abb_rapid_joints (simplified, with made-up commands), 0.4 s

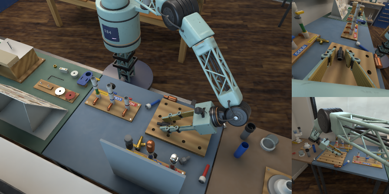R joints -58 79 45 -35 100 -35, 651 623 49, 16 -80 -57, -98 -19 -1, 43. Torso joints 162. Base. Camera 1170 773 977, -54 -27 -80, -42 91 -2
MoveAbsJ [-57.6,79.0,45.4,-35.0,99.7,-34.9], v10, fine, tool0;
g_MoveTo 42.7;
Set_torso [162.4];
Set_base [0.0,0.0,0.0];

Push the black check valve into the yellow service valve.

g_MoveTo 0.0;
